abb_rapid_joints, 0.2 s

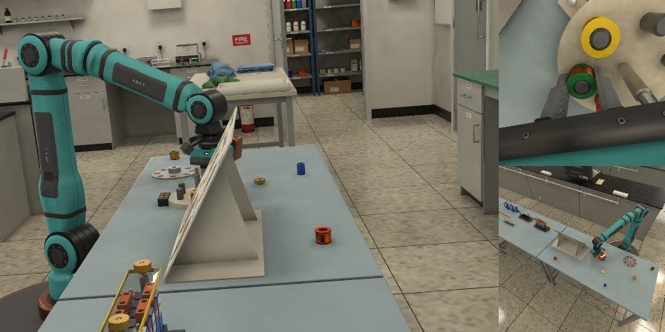R joints 33 -5 116 0 68 -88, 498 -289 33, 0 0 -100, -81 59 0, 33. Base. Camera 420 -1960 488, 10 97 -23, 99 -12 -8
MoveAbsJ [33.5,-4.8,116.3,0.1,68.5,-87.7], vmax, fine, tool0;
g_MoveTo 32.8;
Set_base [0.0,0.0,0.0];

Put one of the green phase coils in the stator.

MoveAbsJ [33.4,-4.7,116.3,0.1,68.4,-88.1], vmax, fine, tool0;
g_MoveTo 43.8;
